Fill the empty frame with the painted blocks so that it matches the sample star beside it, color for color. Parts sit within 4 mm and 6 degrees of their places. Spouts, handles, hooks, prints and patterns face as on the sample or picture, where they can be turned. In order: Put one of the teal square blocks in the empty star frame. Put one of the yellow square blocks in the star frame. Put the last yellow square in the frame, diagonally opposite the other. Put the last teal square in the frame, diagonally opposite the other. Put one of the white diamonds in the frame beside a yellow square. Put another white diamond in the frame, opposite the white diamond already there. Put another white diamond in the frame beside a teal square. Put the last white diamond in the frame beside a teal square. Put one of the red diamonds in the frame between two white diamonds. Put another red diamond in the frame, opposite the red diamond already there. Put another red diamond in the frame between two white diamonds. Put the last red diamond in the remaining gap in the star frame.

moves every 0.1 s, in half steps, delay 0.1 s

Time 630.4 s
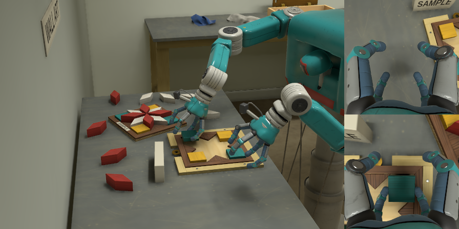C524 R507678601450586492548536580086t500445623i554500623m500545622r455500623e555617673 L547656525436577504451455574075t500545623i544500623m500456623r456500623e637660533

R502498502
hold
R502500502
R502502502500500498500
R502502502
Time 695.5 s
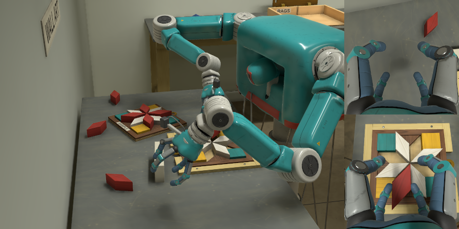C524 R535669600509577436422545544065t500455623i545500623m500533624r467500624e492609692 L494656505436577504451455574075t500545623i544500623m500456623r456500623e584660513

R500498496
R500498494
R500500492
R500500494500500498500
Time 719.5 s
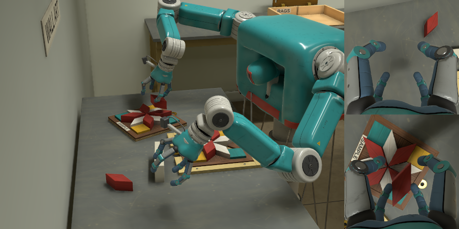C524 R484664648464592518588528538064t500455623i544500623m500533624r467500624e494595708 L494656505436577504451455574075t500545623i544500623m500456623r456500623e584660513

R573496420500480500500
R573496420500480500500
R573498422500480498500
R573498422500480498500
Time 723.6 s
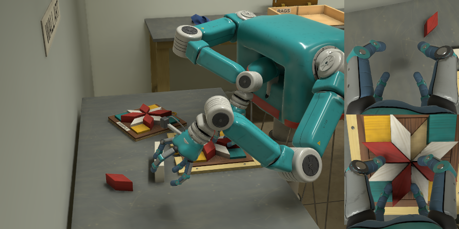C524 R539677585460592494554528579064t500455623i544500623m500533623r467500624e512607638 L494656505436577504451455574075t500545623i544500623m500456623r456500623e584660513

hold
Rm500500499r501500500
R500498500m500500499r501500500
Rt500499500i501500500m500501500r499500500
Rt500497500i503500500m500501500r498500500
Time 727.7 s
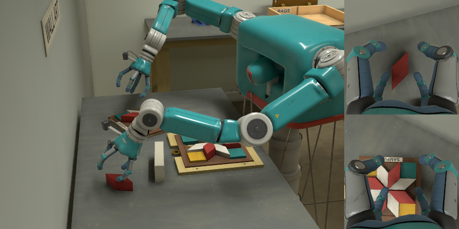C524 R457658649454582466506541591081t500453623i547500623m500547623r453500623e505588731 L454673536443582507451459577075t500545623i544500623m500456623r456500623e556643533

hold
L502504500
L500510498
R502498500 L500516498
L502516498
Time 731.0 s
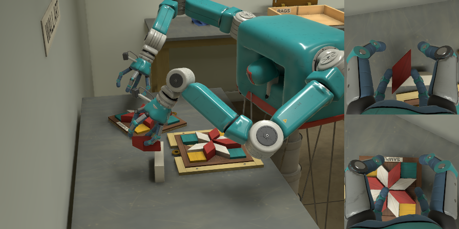C524 R457658649454582466506541591081t500453623i547500623m500547623r453500623e505588731 L479656559442582499442460571065t500545623i544500623m500467624r467500624e563645522

L578496575502492500500e495468480
L578496575500492498500e488462488
L578496575500490498500e478454499
L578500575502490500500e472452509
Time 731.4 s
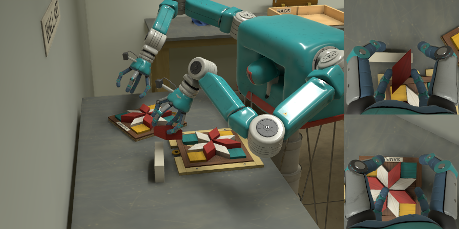C524 R457657649454582466506541591081t500453623i547500623m500547623r453500623e505588731 L496655575443582496438460567065t500545623i544500623m500467624r467500624e560637520

L572512570502492500500e472456513
L562526562502494500500e473460521
L545538545500494500500e477464521
L529542527500494498500e484474513
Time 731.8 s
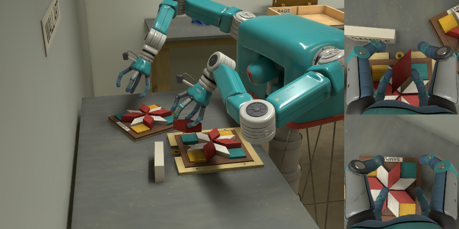C524 R457658649454582466506541591081t500453623i547500623m500547623r453500623e505588731 L510660589443582493434459563065t500545623i544500623m500467624r467500624e554628523

L514536514e494492506
L506524506502498500500
L502512502
hold
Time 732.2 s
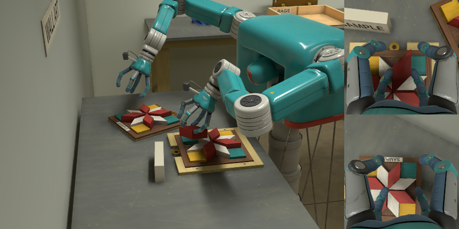C524 R457658649454582466506541591081t500453623i547500623m500547623r453500623e505588731 L513667591443582492432459561065t500545623i544500623m500467624r467500624e554628524

hold
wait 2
L506500498
L510502498
L510504500500498498500
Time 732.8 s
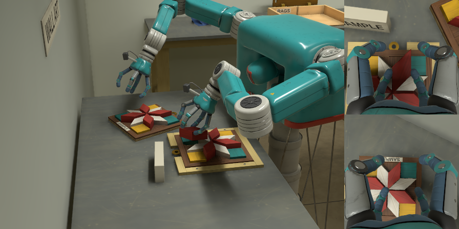C524 R457658649454582466506541591081t500453623i547500623m500547623r453500623e505588731 L513668591443582492432459561065t500545623i544500623m500467624r467500624e554628524

L508504500
L506506500
L504508500
L504508500
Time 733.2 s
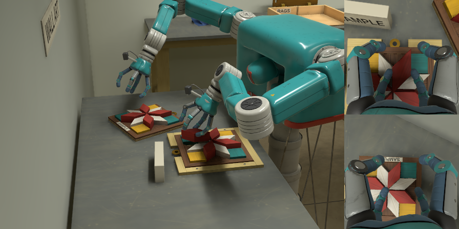C524 R457658649454582466506541591081t500453623i547500623m500547623r453500623e505588731 L515670591444582491431460561065t500545623i544500623m500467624r467500624e555630524

L506506500
L512504500
L514502498
L510502498
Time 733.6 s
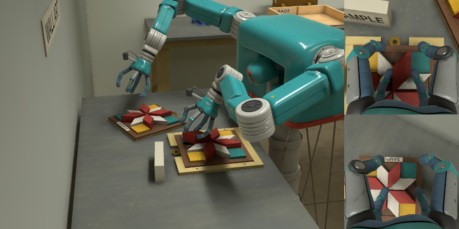C524 R457658649454582466506541591081t500453623i547500623m500547623r453500623e505588731 L517671590444583491431460560065t500545623i544500623m500467624r467500624e555631523

L504504500
L502508502
L502512502
L502512500
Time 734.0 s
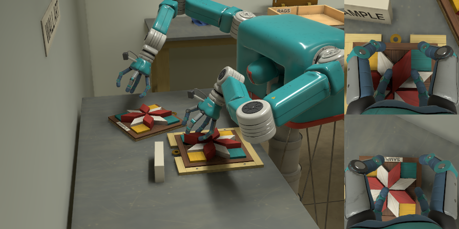C524 R457658649454582466506541591081t500453623i547500623m500547623r453500623e505588731 L517673590444582491431460561065t500545623i544500623m500467624r467500624e556632523

L502510500
L498506500
L496502502
hold
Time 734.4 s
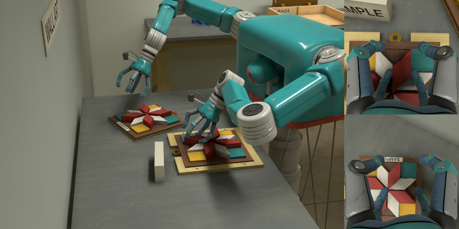C524 R457658649454582466506541591081t500453623i547500623m500547623r453500623e505588731 L517676590444582491431460560065t500545623i544500623m500467624r467500624e556633523

hold
hold
Lm500500499r500500499
L500498500m500501500r501500500
Lt500502500i502500500m500499500r499500500
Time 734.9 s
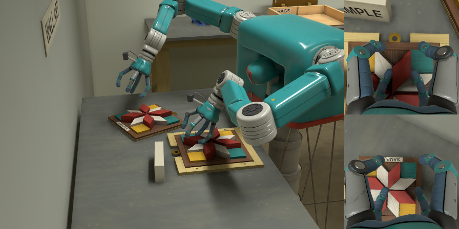C524 R457658649454582466506541591081t500453623i547500623m500547623r453500623e505588731 L516676590444582491431460561066t500545623i544500623m500466624r466500624e556633524

L500496500t500503500i503500500m500498500r498500500
Lt500505500i505500500m500496500r496500500
L500494500t500504500i505500500m500491500r491500500
Lt500501500i501500500m500488499r488500499
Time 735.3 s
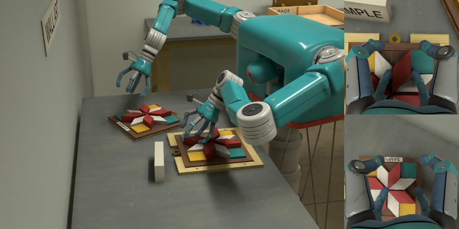C524 R457658649454582466506541591081t500453623i547500623m500547623r453500623e505588731 L516675590444583491431460560074t500549623i548500623m500462624r461500624e556633524

L502492500t500498500i499500500r491500499
L502492500m500492499
L502492500
L502494502m500499500
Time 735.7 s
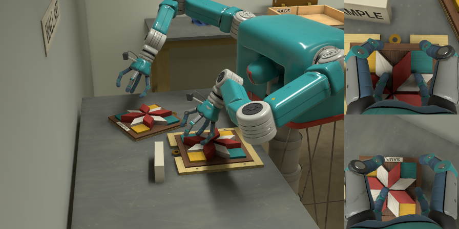C524 R457658649454582466506541591081t500453623i547500623m500547623r453500623e505588731 L516674590444582491431460561082t500548623i548500623m500452623r453500623e556632523

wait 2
Lm500501500
L502496500t500504500i504500500m500496500r496500500
L502488500t500511500i511500500m500490500r489500500
L502478498i510500500m500490500r490500500
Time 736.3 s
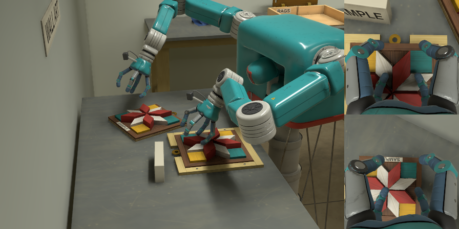C524 R457658649454582466506541591081t500453623i547500623m500547623r453500623e505588731 L516674590444583491431460561085t500549623i549500623m500451623r451500623e556632524

L502468488
L505458474
L508452454
L510450436
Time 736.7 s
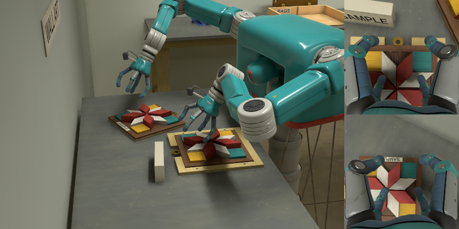C524 R457658649454582466506541591081t500453623i547500623m500547623r453500623e505588731 L517667586444582491431460561102t500558623i558500623m500442623r442500623e558627518

L512450424
L511450422
L512454426
L512458434
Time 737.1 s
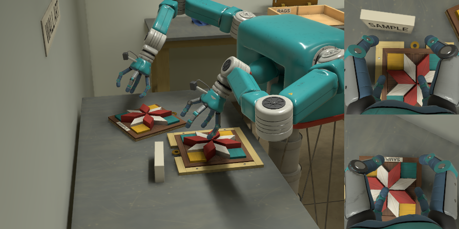C524 R457658649454582466506541591081t500453623i547500623m500547623r453500623e505588731 L519657570444582491431460560102t500558623i558500623m500442623r442500623e569619504

L510466446
L507472458
L505480472
L503486482
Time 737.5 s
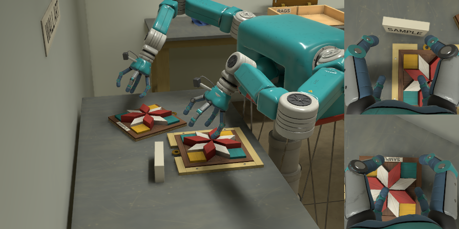C524 R457658649454582466506541591081t500453623i547500623m500547623r453500623e505588731 L521650559444582491431460560102t500558623i558500623m500442623r442500623e577614497

hold
L502496498
hold
hold
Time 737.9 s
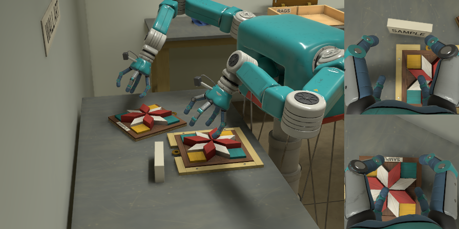C524 R457658649454582466506541591081t500453623i547500623m500547623r453500623e505588731 L521649557444583491431460560102t500558623i558500623m500442623r442500623e578614496

hold
hold
hold
hold
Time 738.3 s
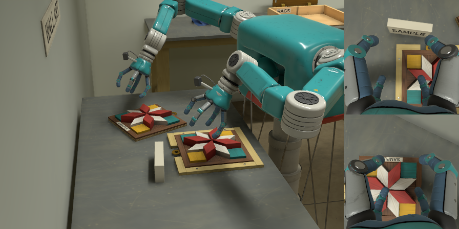C524 R457658649454582466506541591081t500453623i547500623m500547623r453500623e505588731 L521649557444583491431460560102t500558623i558500623m500442623r442500623e578614496

hold
hold
hold
hold
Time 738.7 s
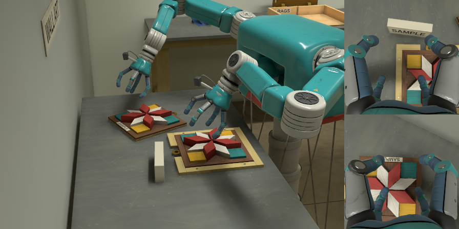C524 R457658649454582466506541591081t500453623i547500623m500547623r453500623e505588731 L521649557444583491431460560102t500558623i558500623m500442623r442500623e578614496

done
